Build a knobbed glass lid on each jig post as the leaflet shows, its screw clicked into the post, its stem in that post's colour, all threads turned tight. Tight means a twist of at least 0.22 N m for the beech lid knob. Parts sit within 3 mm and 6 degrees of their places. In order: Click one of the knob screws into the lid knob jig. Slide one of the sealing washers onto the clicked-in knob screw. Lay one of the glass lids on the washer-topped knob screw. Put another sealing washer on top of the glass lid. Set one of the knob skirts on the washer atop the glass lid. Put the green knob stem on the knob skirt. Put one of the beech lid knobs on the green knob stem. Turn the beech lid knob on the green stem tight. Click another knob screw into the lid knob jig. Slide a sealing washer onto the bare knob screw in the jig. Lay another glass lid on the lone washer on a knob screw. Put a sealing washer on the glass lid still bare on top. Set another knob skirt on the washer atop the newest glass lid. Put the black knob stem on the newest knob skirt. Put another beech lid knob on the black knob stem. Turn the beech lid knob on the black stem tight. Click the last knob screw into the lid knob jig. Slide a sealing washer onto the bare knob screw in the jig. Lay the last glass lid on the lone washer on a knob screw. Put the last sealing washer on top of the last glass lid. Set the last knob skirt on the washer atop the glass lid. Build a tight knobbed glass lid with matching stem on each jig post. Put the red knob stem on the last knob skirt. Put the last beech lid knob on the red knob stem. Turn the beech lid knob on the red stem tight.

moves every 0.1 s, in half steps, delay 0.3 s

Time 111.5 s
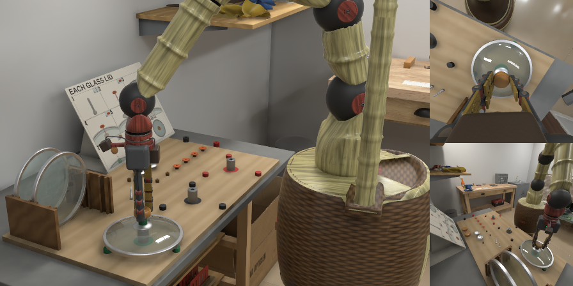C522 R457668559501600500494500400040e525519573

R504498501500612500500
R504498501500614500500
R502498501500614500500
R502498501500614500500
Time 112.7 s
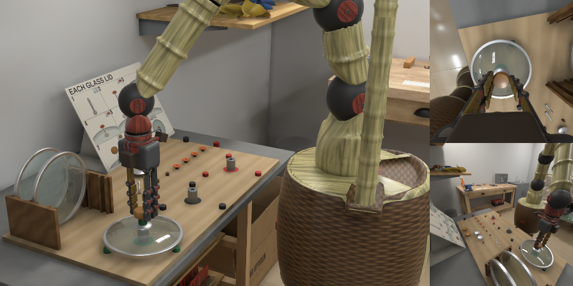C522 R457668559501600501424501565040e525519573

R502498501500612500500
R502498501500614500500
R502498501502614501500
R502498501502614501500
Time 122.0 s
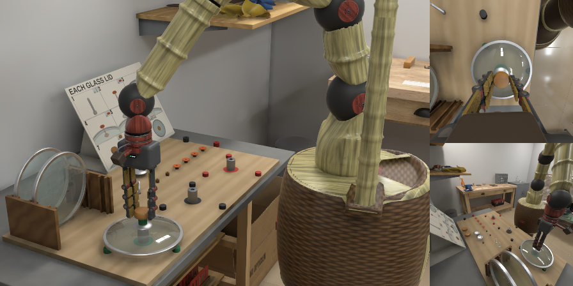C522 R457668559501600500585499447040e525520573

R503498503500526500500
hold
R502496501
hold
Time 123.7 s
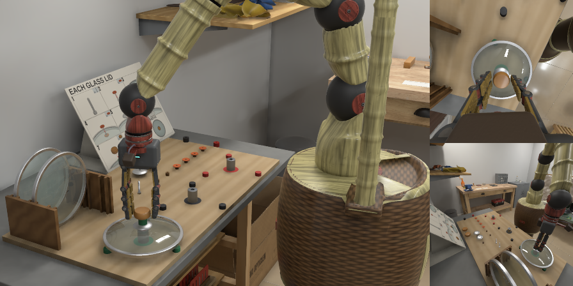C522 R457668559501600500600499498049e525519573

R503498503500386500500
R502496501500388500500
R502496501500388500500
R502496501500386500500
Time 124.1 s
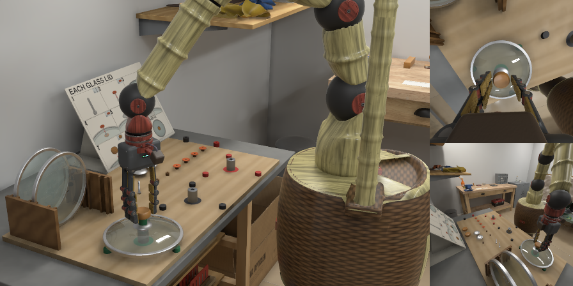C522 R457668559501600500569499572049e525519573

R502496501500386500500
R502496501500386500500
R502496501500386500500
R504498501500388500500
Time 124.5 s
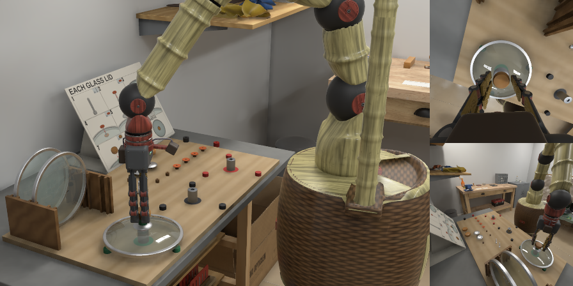C522 R457668559501600500484500599049e525520573

R504498501500388500500
R504496501500386500500
R502496501500386500500
R502496501500388500500
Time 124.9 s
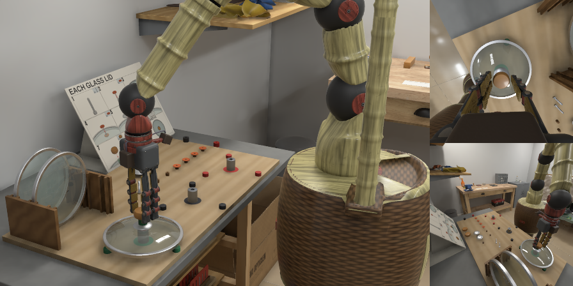C522 R457668559501600500417501555049e525520573

R502498501500388500500
R501496503500386500500
R503496503500386500500
R504496501498386499500
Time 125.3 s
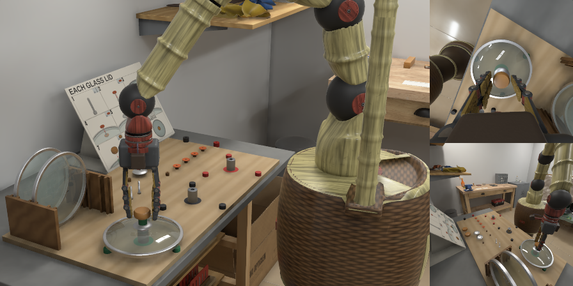C522 R457668559501600500401501486049e525520573

R504496501498388499500
R502496501500394500500
R502496501500432500500
R502498501500474500500
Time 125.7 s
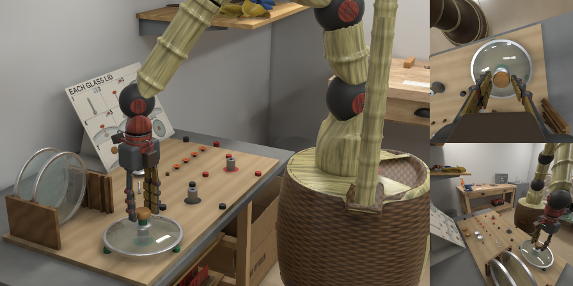C522 R457668559501600500443501418049e525519573

hold
R504496501499500502485
hold
hold
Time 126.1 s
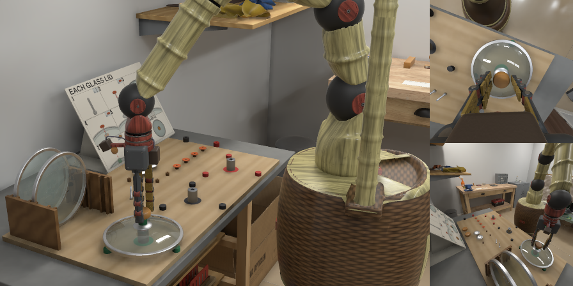C522 R457668559501600500490500400049e525520573

hold
hold
hold
hold
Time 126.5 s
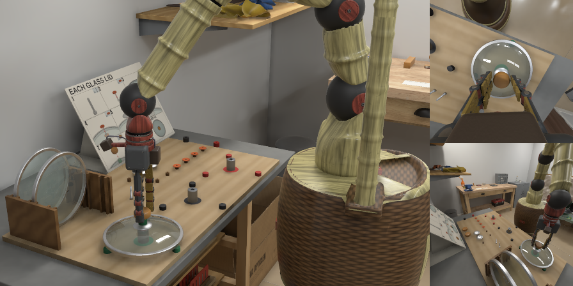C522 R457668559500600500491500400044e525519573

R502498501500502500493
R502498501500502500504
R502500501500508500500
R501500503500520500500
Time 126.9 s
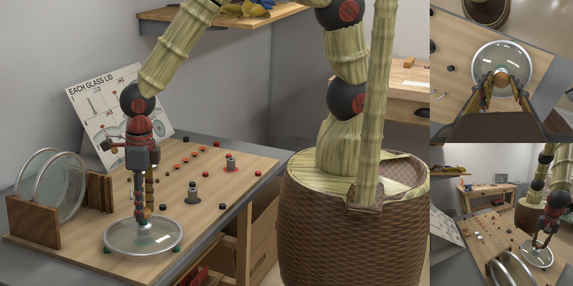C522 R457668559500600500490500400040e525519573

R501500503500554500500
R501500503500588500500
R502500501500604500500
R502500501500608500500
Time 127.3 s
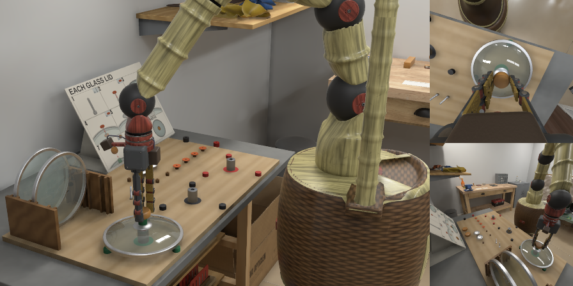C522 R457668559501600500479500402040e525520573

R501500503500608500500
R501500503499608502500
R504500501501608503500
R504500501502608501500
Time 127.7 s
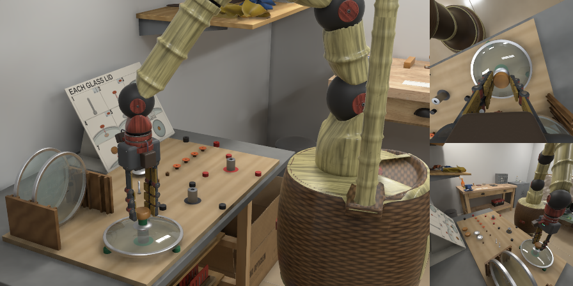C522 R457668559501600500414501450040e525520573

R501500503500608500500
R503500503500608500500
R503500503500608500500
R504500501500608500500
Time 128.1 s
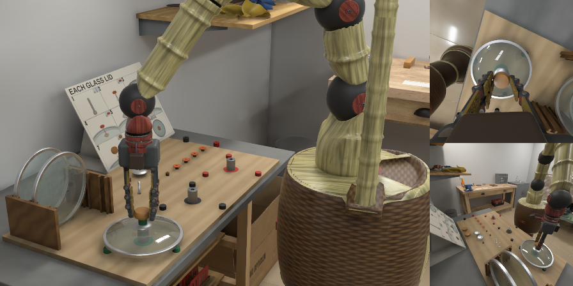C522 R457668559501600500401501515040e525520573

R504500501500608500500
R504500501502608501500
R504500501500608500500
R504498501500608500500
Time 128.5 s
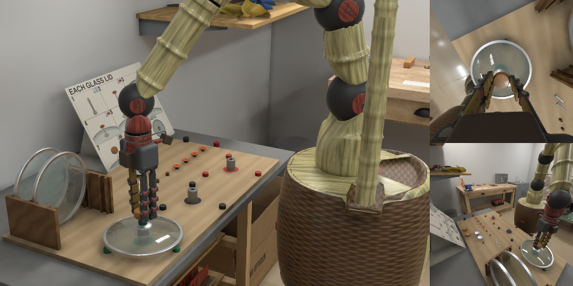C522 R457668559501600500440501580040e525520573

R504498501500608500500
R504498501502608501500
R504498501500608500500
R504498501499608502500
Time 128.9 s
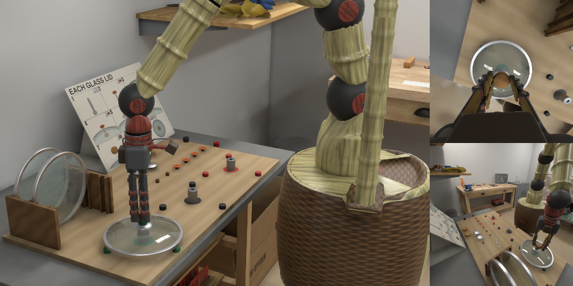C522 R457668559501600500523500597040e525520573

R504498501500608500500
R502498501500608500500
R502498501500608500500
R502498501500608500500
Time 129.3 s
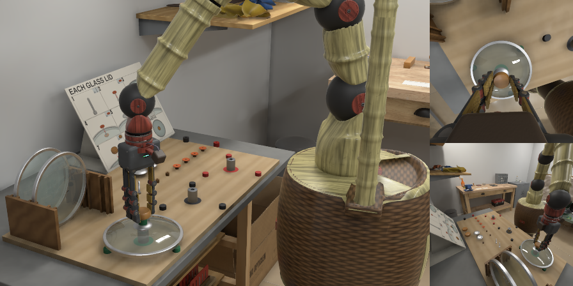C522 R457668559500600500579500561040e525520573

R502496501499608502500
R501496503501604503500
R503496503502588501500
R503496503500570500500
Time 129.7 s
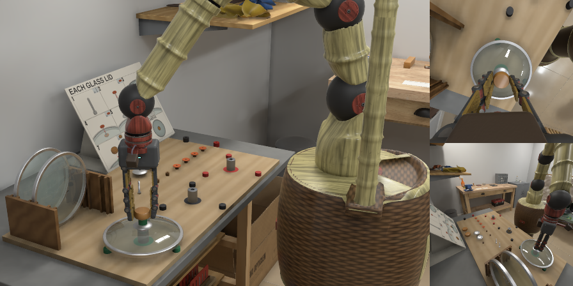C522 R457669559501600500598499479040e525520573

R502496501500552500500
R502496501500536500500
R504496501500518500500
hold
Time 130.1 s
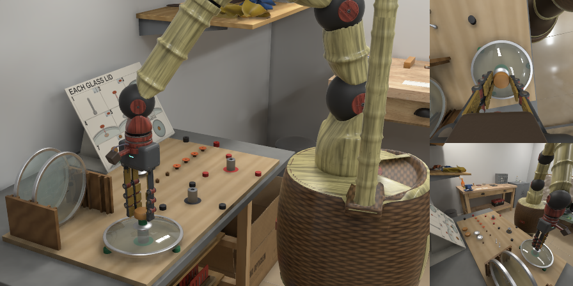C522 R457669559501600500576499435040e525520573

R504496501500504500500
hold
hold
hold
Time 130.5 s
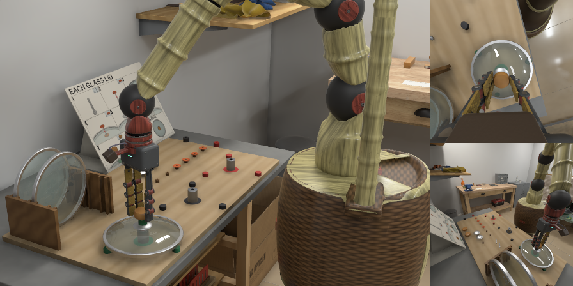C522 R457669559501600500569500428040e525520573

hold
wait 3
R504496501500510500500
R504496501499520502500
R504496501499526502500
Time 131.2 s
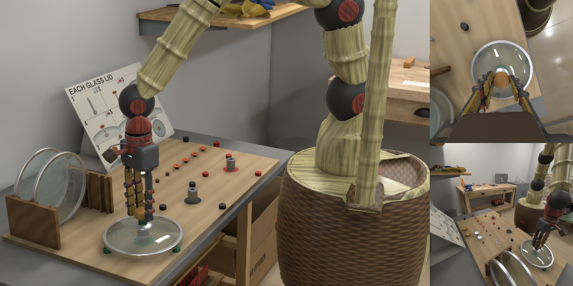C522 R457669559501600500568499427040e525520573

R502496501500524500500
R502496501500516500500
hold
hold
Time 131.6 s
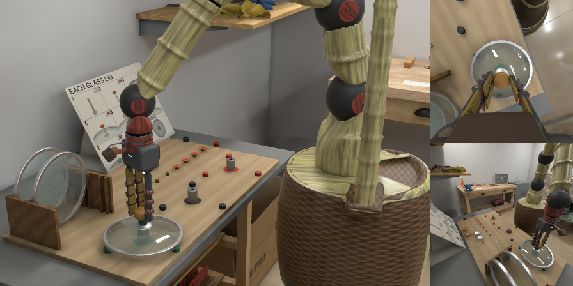C522 R457669559501600500558500419040e525520573

R504496501500502500512
hold
hold
hold
hold
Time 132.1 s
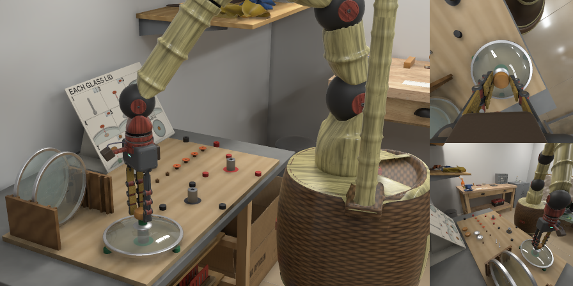C522 R457669559501600500555499416040e525520573

R501496503
hold
hold
hold
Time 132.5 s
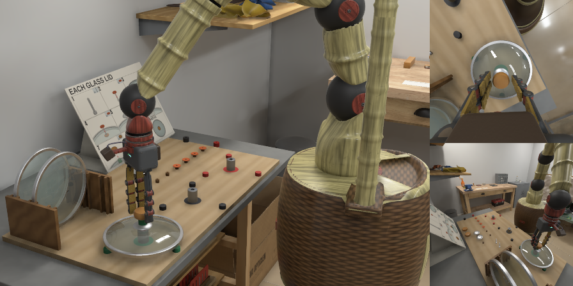C522 R458669559501600500554499416052e525520573

R502496501500456500500
R502496501500412500500
R502496501500392500500
R504496501500392500500
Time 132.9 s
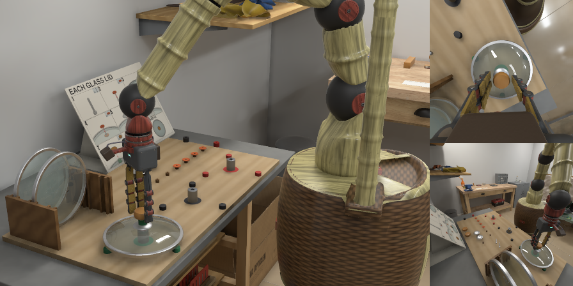C522 R457669559501600500554499416052e525520573

R504496501500390500500
R504496501500398500500
R502498501500436500500
R502498501500476500500
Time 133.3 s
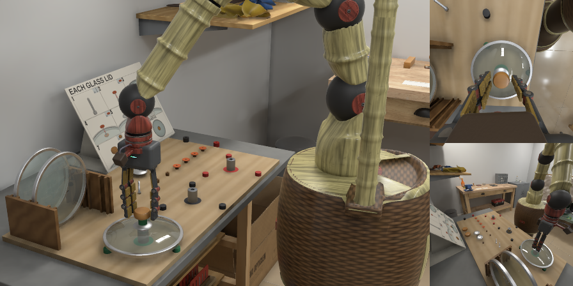C522 R457668559501600500596499471052e525520573

hold
R503496503500500500482
R503494503
hold
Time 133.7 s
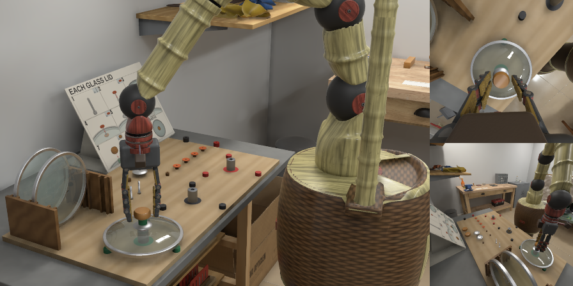C522 R457669559501600501598499519052e525520573

hold
hold
hold
hold
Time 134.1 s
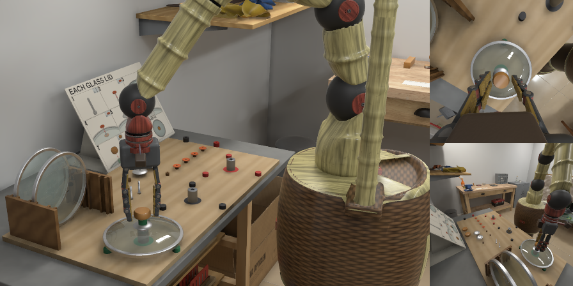C522 R457668559501600501598499519050e525520573

hold
R504498501497500501493
R504498501497500501504
R502498501500502500500
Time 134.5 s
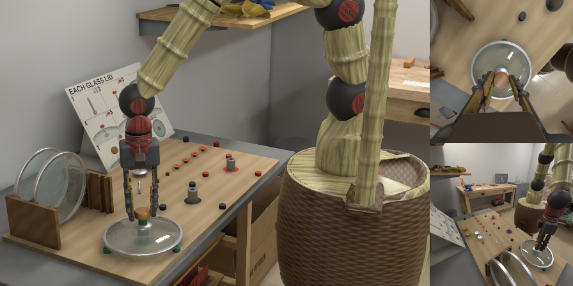C522 R457668559501600501598499519040e525520573

R503498499500508500500
R504500500500520500500
R504500501499554502500
R504500501500584500500
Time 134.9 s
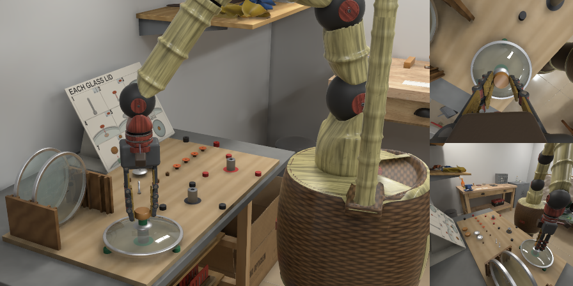C522 R457668559501600500598499519040e525520573

R504498501501586498500
R502496501500570500500
R504496501499550502500
R503496503499534502500
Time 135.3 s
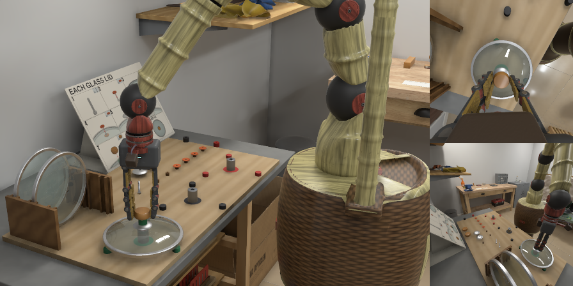C522 R457669559500600500599500485041e525520573

R505496504500520500500
hold
hold
R504496501500500500512
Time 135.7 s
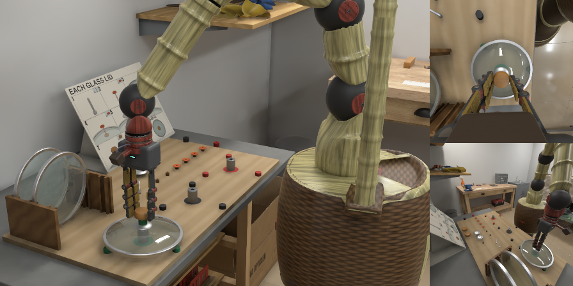C522 R457669559500600500586499449040e525520573

hold
hold
hold
hold
hold
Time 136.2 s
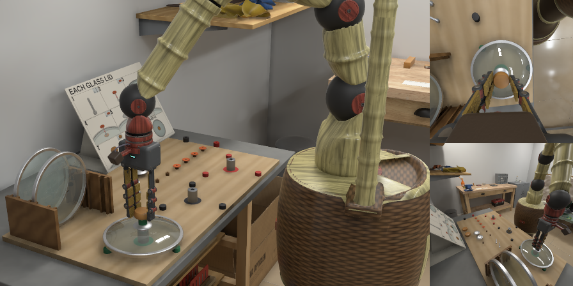C522 R457669559501600500584499446040e525520573

hold
hold
hold
hold
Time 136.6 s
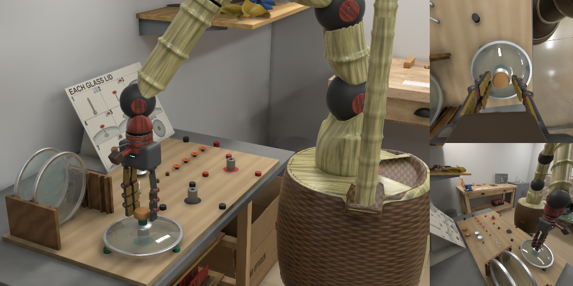C522 R458669559501600500584499445052e525520573

R502480501
R500460504500498500500
R499438515500488500500
R495430530500478500470
R491436548500462500500
R485450563500450500500
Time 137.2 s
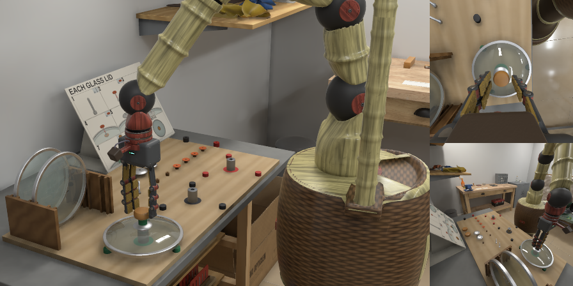C522 R457665559501600500584499446052e527518574

R482470572500444500500
R481484574502442501500
R481494574502440501500
R482498572502440501500
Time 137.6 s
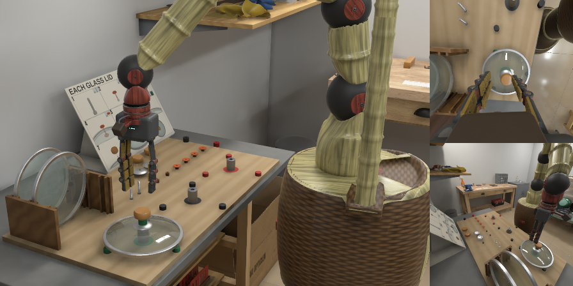C522 R454652570500600499597499474049e532512580

R481506574502440501500
R481512574502440501500
R481518574500440500500
R483522575500440500500
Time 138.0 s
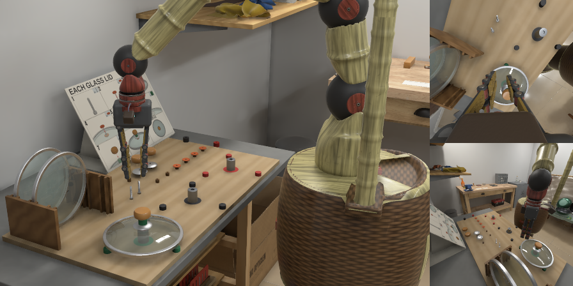C522 R450651584500600499599500512022e530513585

R483528575502438501500
R482534572502440501500
R484540567502444501500
R486546561502450501500
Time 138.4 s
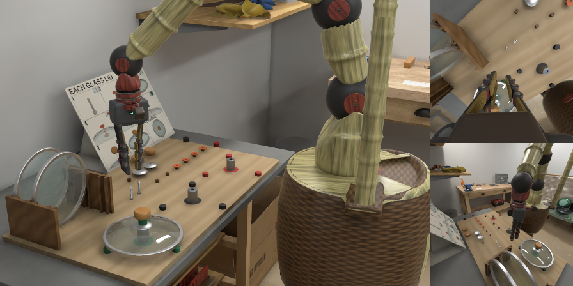C522 R446656599501600499585500553022e525517592

R489546547501462503500
R493544530499474502500
R499532515
R502522505502496501500
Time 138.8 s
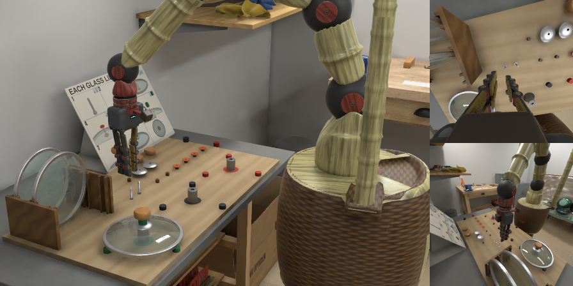C522 R442664613502600499557500582022e518524599

R501508503
hold
hold
hold
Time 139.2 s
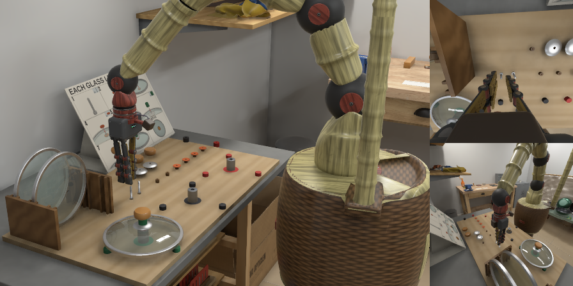C522 R440673617501600499547500589022e513529602

R502510501
R502524501
R504536500
R502536501
R502528501
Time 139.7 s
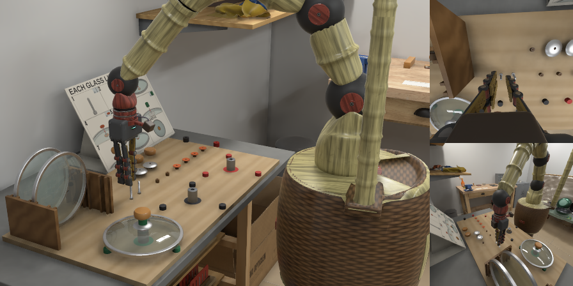C522 R440674617501600500547500588022e513530602

R504518501
hold
R502498501
hold
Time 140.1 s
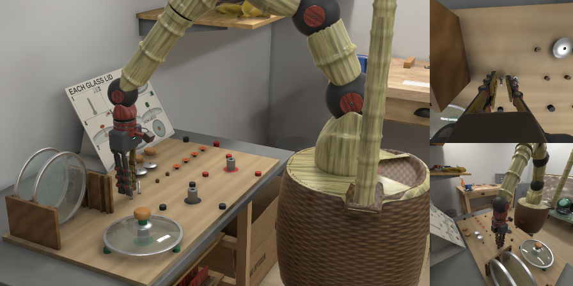C522 R440682617501600500547500588022e509534602

R502496501500500500478
hold
hold
R502498501
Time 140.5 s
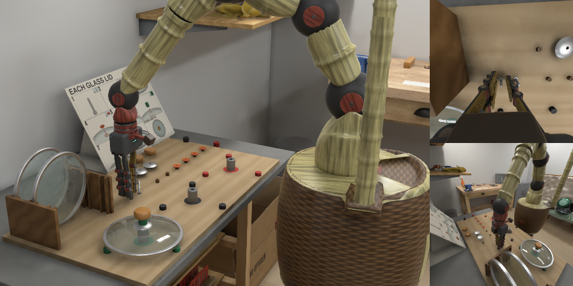C522 R440683617501600500547500588022e509535602

hold
hold
hold
hold
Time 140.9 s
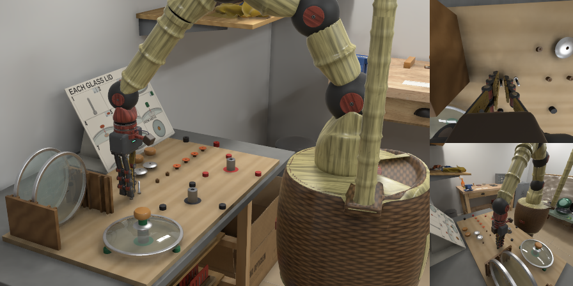C522 R440683617501600500547500588005e509535602

hold
hold
R506478502
R513460500
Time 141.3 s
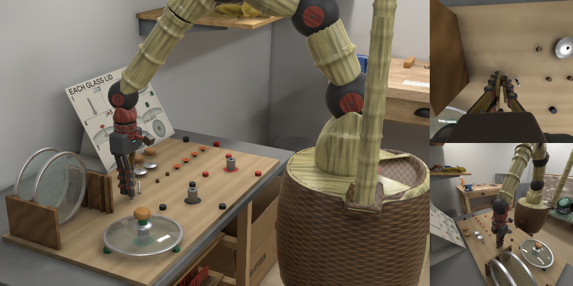C522 R440683617501600500547500588004e509535602

R536444501
R565444498
R586446498
R599456496
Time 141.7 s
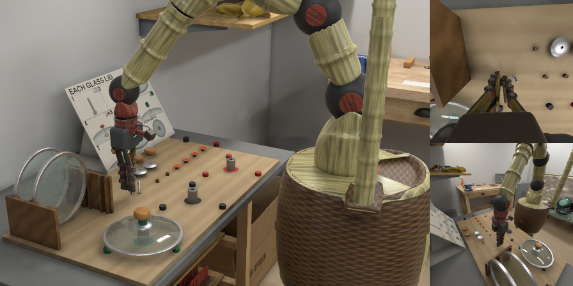C522 R442678617501600500547500588004e511532602

R608466497
R608476497
R603488498
R592500498
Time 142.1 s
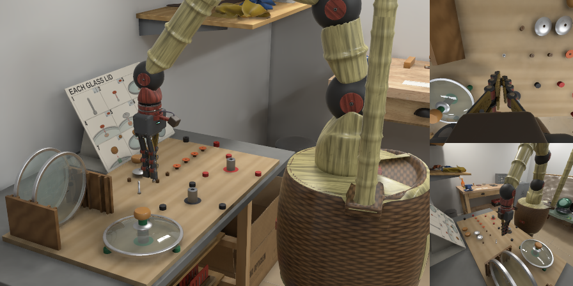C522 R460668616500600500547500588004e525520600

R573514499
R551526500
R526528499
R511524500e476510508
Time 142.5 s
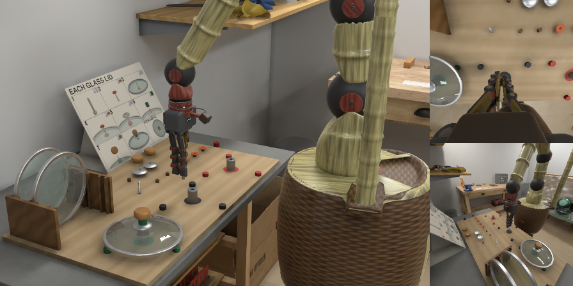C522 R480666616500600500547500588004e539513599

R504512501
hold
hold
hold
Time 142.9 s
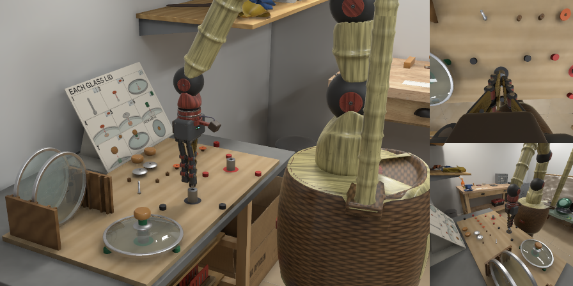C522 R484672616502600500547500588004e538514600

R504502500
R504506500
R502508501
R502506501
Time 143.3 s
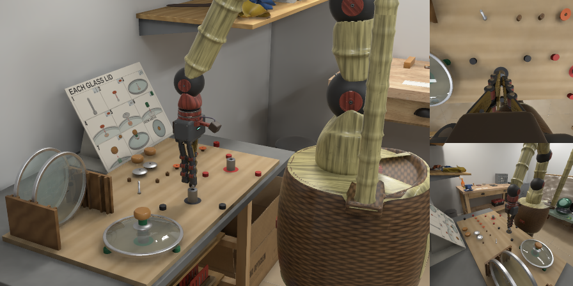C522 R485672616501600500547500588004e537514600

R502504501499500502500
hold
hold
R504498501
